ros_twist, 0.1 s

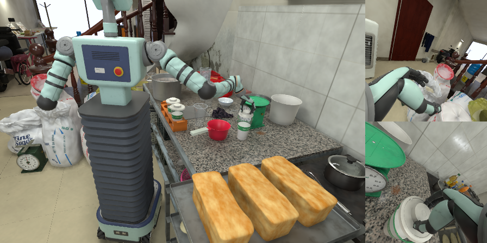R 140 -746 195, 1 0 -100, -18 -98 0, 37, tips 13 14 104, 18 64 105, 3 64 105. L 273 552 285, 91 4 -41, 7 -100 6, 53, tips 13 -6 105, 18 -72 106, 3 -72 105. Base. Camera -1064 -480 731, 88 9 -47, 12 -99 3

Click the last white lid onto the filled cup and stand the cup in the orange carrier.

right_twist: {linear: {x: 0.007, y: -0.001, z: 0.002}, angular: {x: 0.00, y: 0.00, z: 0.00}}
right_gripper: {position: 0.022}
right_thumb: {thumb_x: 0.000, thumb_y: 0.019, thumb_z: -0.010}
right_index: {index_x: 0.000, index_y: -0.010, index_z: 0.000}
right_middle: {middle_x: -0.003, middle_y: -0.009, middle_z: 0.001}
left_twist: {linear: {x: 0.000, y: 0.000, z: 0.000}, angular: {x: 0.00, y: 0.00, z: 0.00}}
left_gripper: {position: 0.053}
left_thumb: {thumb_x: 0.000, thumb_y: 0.000, thumb_z: 0.000}
left_index: {index_x: 0.000, index_y: 0.000, index_z: 0.000}
left_middle: {middle_x: 0.000, middle_y: 0.000, middle_z: 0.000}
cmd_vel: {linear: {x: 0.000, y: 0.000}, angular: {z: 0.00}}
